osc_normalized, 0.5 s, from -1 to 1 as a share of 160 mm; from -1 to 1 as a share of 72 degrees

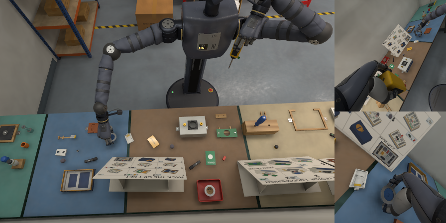R 560 -598 836, 0 0 -100, 100 -1 0, 51, tips 15 14 124, 24 79 125, 6 80 125, -10 40 60, -21 40 54. L 277 100 1264, -2 -4 -100, -87 50 -1, 36, tips 14 -20 124, 24 -70 125, 7 -71 125, -10 -43 56, -22 -42 51. Base. Camera 934 -242 1961, -43 -1 -91, 4 100 -3

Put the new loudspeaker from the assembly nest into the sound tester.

[-0.020, 0.227, 0.463, 0.000, 0.000, 0.000, 0.25, 0.000, 0.000, 0.000, 0.000, 0.000, 0.000, 0.000, 0.000, 0.000, 0.001, 0.010, -0.015, -0.005, 0.011, -0.021, 0.000, 0.000, 0.000, 0.000, 0.000, 0.000, 0.56, 0.000, 0.000, 0.000, 0.000, 0.000, 0.000, 0.000, 0.000, 0.000, 0.000, 0.000, 0.000, 0.000, 0.000, 0.000, 0.000, 0.000, 0.000]
